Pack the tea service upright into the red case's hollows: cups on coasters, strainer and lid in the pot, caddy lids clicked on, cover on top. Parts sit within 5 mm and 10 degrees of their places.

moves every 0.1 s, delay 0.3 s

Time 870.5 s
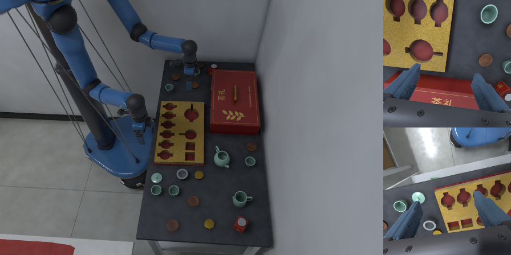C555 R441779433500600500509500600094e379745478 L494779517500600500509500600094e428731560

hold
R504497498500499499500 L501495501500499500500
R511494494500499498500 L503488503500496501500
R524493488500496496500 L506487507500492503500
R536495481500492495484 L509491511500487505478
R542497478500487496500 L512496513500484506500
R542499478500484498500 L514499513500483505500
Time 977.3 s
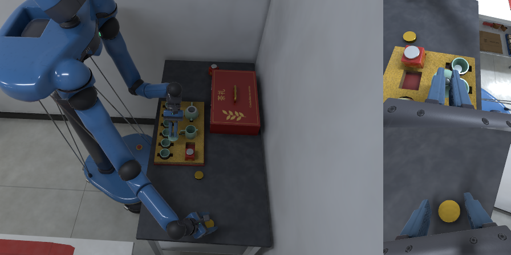C555 R519819343562571534548500412061e431774384 L476796446500570429400500500013e418795525

L524497547501485500500
L524501548500485500500
L524503548500485500500
L523506546501485500500
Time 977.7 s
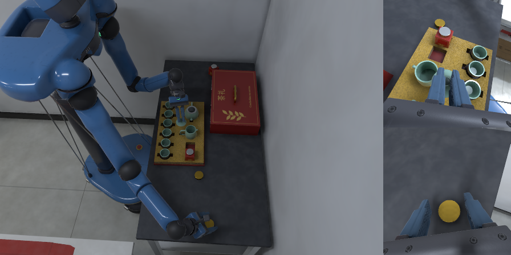C555 R519819343562571534548500412061e431774384 L486794467516571431402500478013e415796532

L519510539501487500500
L515514530500490500500
L509516517500494500500
L504514506
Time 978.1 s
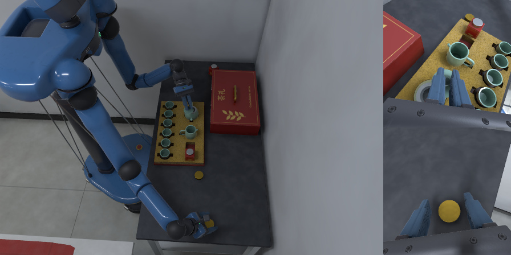C555 R519819343562571534548500412061e431774384 L495796485529571435409500459013e412797536

L501508501
hold
L500500501
hold
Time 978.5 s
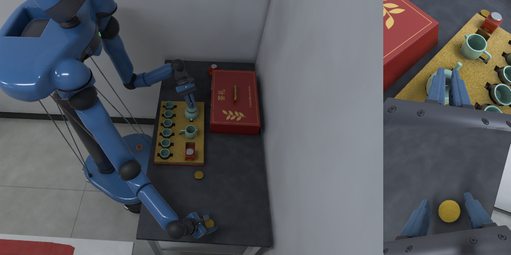C555 R519819343562571534548500412061e431774384 L498802492533571437412500453013e409798538

hold
hold
L500501500
R500501500 L500502500
R500505500 L500504500
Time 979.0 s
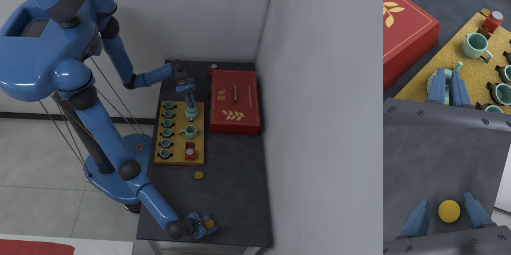C555 R519819343562571534548500412061e431774384 L498802492533571438412500453013e408798538

R500510500 L500505500
R500511500 L499504500
R500509500 L499503499
hold
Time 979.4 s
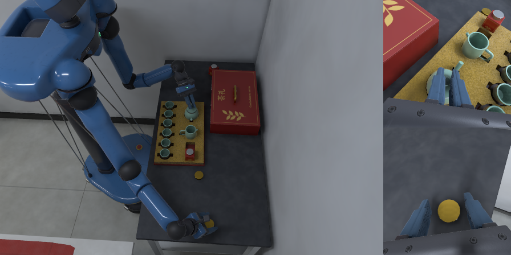C555 R519821343562571534548500412061e431773384 L498804492533571438412500453013e408798538

L500500500
R500500500500500500460 L500500501500500500511
R500500500500500500460
R500499500500501500460
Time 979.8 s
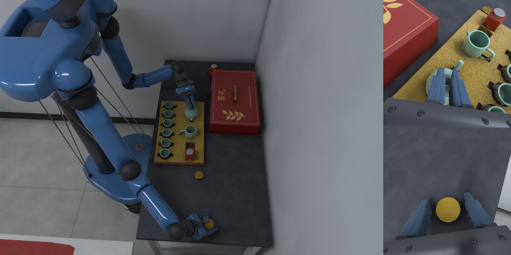C555 R519824343562571534548500412061e431773383 L498805491533571438412500453013e407798538

hold
R499500500500500500460
R500500500500499500460
R500498500500500500490 L500498500
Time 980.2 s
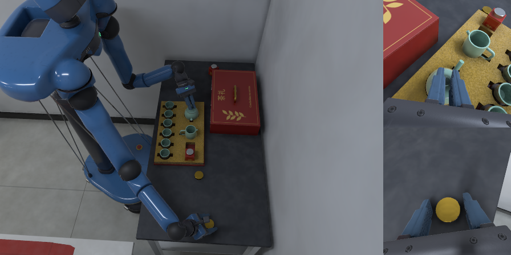C555 R519824343562571533547500412043e431773384 L498805492533571438412500453024e407798538

R500490501500500500490 L500491500
R498482504500500500490 L501483502
R495477519500498500500 L506479516502498500500
R491475535500496500500 L512480532503496501500
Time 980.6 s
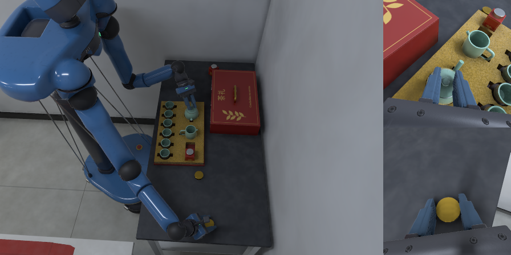C555 R519822343562571533547500412043e431773384 L498803492533571438412500453024e408798538

R489478545500496500500 L516487542504496503500
R488483550501496500500 L519494546505496503540
R487486552501495500500 L520499547505496503540
R487487552501494499500 L519500547505495503540
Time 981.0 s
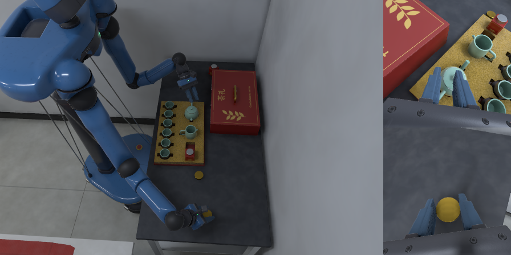C555 R516812356561571535550499414043e426782393 L502795504535574442414500449024e416796539

R487488551501494499500 L519500547505495503540
R487488551501495500500 L519500548505495503530
R487488552501495501500 L519500548505495503500
R487487552501495500500 L520501548505495503500
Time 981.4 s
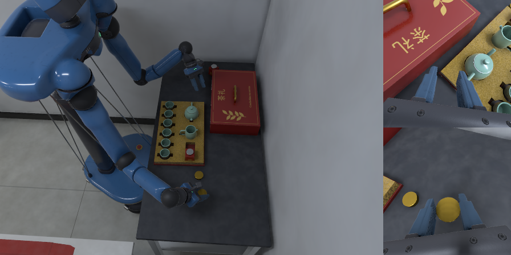C555 R510807375559571539556499417043e420788403 L510795522535579449417500444044e423794542

R487487552501495500500 L520501548505495503500
R487488552501495500500 L519500547505495503500
R487490551500495500500 L519500547504495504500
R488493550500495500500 L519501547504495504500
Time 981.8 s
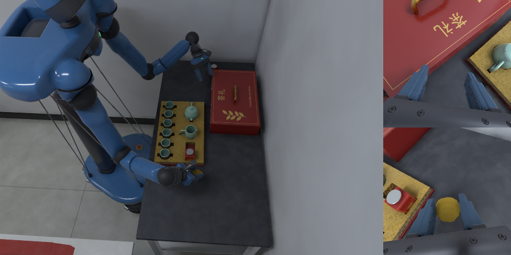C555 R504801401556571543562500421043e412795416 L520795547534584458422500437067e435789551

R489500544501495500500 L518505546505495503500
R491507535501496500500 L518511543505496503500
R495511520 L515515535503497502500
R498513507 L511517526503497502500
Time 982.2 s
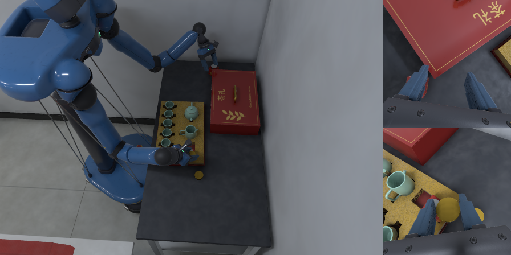C555 R498798422552571547567500426043e405797424 L528797568532588466427500432067e445782560

R500509501 L506517515
R500503500 L502514504
L500508500
R499499500
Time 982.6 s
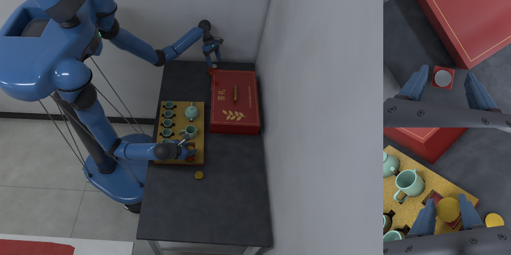C555 R497803428552571548568500427043e401798427 L533804580530591470429500429067e448778564

hold
hold
R503500502495500505500
R505500504490500511500
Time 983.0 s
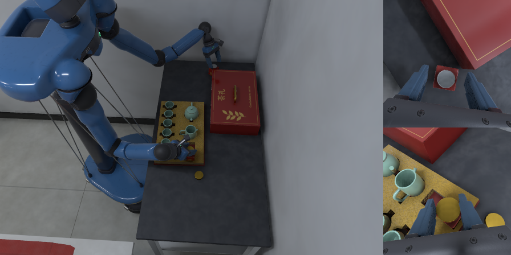C555 R496803428552571548568500427043e401798427 L533806580530591470430500429067e448778564

R504501503489500512500
R502503502490500510500
R500503501494500507500
R499502500
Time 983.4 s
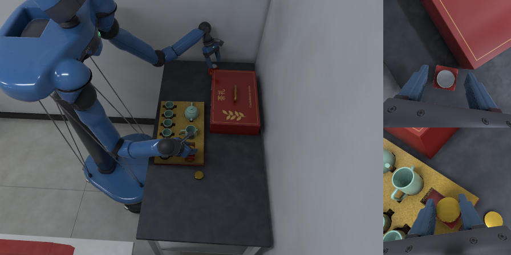C555 R498803429544580541568500427043e405797426 L533806580530591471430500429067e448779564

R497501498
R496500496501500499500
R497501497505500495500
R498502498509500490500
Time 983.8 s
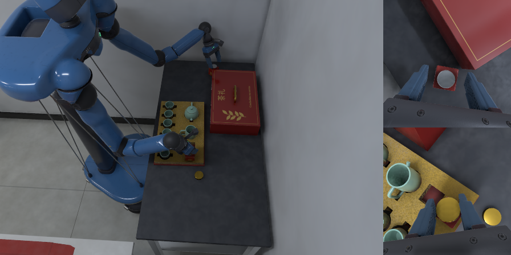C555 R498804429537586535568500427043e410796426 L533806580530591470430500429067e448779564

R498501499511500488500
R499501499510500489500
R500502500506500493500
R500503501
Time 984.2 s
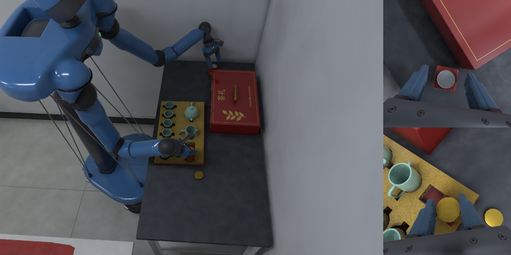C555 R497805428547576544568500427043e403797427 L533806580530591470430500429067e448779564

hold
hold
R500500500
hold
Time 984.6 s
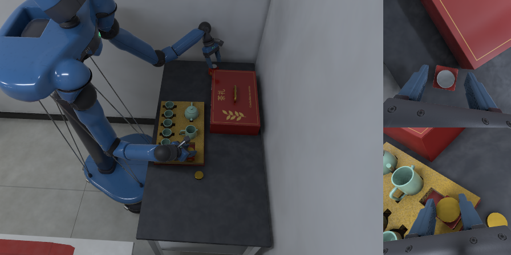C555 R497806428551571548568500427043e399798428 L533806580530591470430500429067e448779564

R500500500500500500511
hold
hold
hold
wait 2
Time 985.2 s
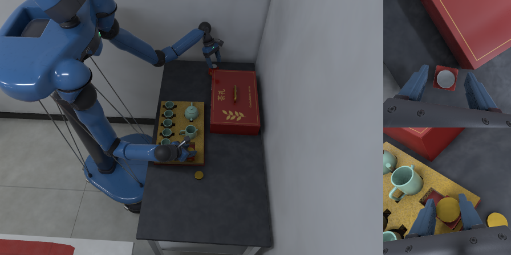C555 R497806428551571548568500427051e400798428 L533806580530591470430500429067e448779564

R500499500
R500497499
R500495499
R499494500
R499494500
